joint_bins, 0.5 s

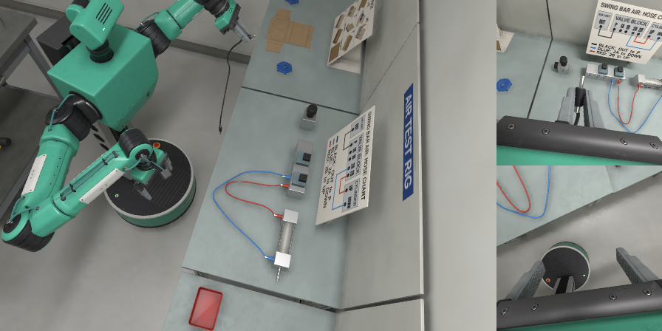R joints 107 60 -76 122 106 -106 64, 462 -277 1205, 14 1 -99, 1 -100 -1, 110. L joints 134 56 -83 122 88 -106 75, 480 283 1385, 70 19 -69, 25 -97 -1, 14. Torso joints 655. Base. Camera 862 -562 2177, -16 44 -89, 88 46 7

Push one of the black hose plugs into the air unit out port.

128 128 128 128 128 128 128 255 136 123 126 118 130 127 123 0 128 128 128 128
